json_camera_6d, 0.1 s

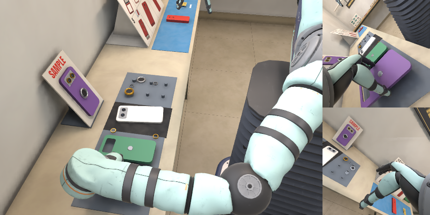R 103 -310 879, 0 72 70, -94 -24 25, 81, tips 13 -10 103, 18 89 104, 3 89 105. L -112 181 712, 0 71 70, -16 69 -70, 50, tips 13 3 105, 12 -83 106, 5 -37 55. Camera 660, 0 -72 -70
{"right": {"position": [0.103, -0.310, 0.879], "rotation": [-0.347, 0.653, -0.673, -0.938, -0.241, 0.250], "gripper": 0.081, "thumb": [0.013, -0.010, 0.103], "index": [0.018, 0.089, 0.104], "middle": [0.003, 0.089, 0.105]}, "left": {"position": [-0.112, 0.181, 0.712], "rotation": [0.988, 0.109, -0.113, -0.157, 0.695, -0.702], "gripper": 0.050, "thumb": [0.013, 0.003, 0.105], "index": [0.012, -0.083, 0.106], "middle": [0.005, -0.037, 0.055]}}

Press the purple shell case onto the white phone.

{"right": {"position": [0.104, -0.310, 0.879], "rotation": [-0.347, 0.653, -0.673, -0.938, -0.241, 0.250], "gripper": 0.081, "thumb": [0.013, -0.010, 0.103], "index": [0.018, 0.089, 0.104], "middle": [0.003, 0.089, 0.105]}, "left": {"position": [-0.109, 0.149, 0.712], "rotation": [0.989, 0.104, -0.107, -0.149, 0.696, -0.703], "gripper": 0.035, "thumb": [0.014, -0.023, 0.106], "index": [0.013, -0.057, 0.108], "middle": [0.005, -0.037, 0.054]}}
